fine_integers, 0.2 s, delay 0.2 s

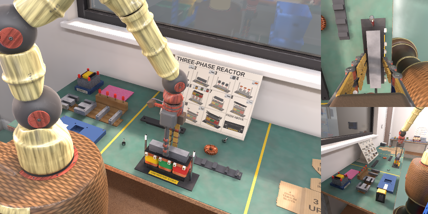R 344 -273 131, 1 0 -100, -100 -4 -1, 41. Base. Camera -445 -601 878, 75 35 -56, 46 -89 6
34395,-27342,13131,-22639,21763,-94,4150,0,0,0

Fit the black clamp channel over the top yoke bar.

34387,-27313,14709,-22636,21762,-92,4154,8,1,0
